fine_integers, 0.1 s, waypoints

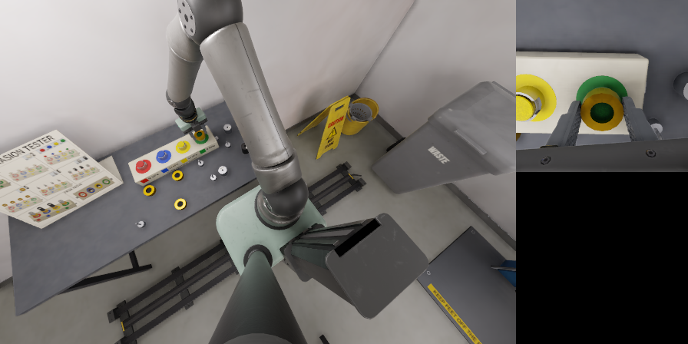R 506 107 85, 0 0 -100, 10 -100 0, 47. Base. Camera -20 120 754, 31 -20 -93, -53 -85 0
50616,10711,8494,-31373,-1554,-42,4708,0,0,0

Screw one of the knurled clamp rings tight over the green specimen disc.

50574,10786,8481,-31367,-1823,-28,6008,-3,9,0
